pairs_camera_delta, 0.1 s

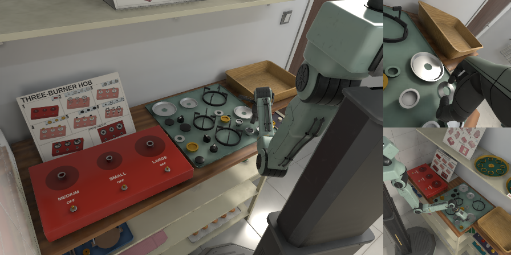R 337 -45 1420, -8 75 66, 48 -55 69, 24, tips 23 26 129, 22 85 131, 8 52 77, -13 50 69. Base. Camera 909, 9 -75 -65

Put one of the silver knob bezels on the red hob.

position x=-35 y=+5 z=-39 rotation rx=-0.1 ry=-3.1 rz=-2.6 grip=-15 thumb thumb_x=+0 thumb_y=+7 thumb_z=-2 index index_x=+1 index_y=-7 index_z=-2 middle middle_x=+0 middle_y=+2 middle_z=-2 ring ring_x=-1 ring_y=+2 ring_z=-1
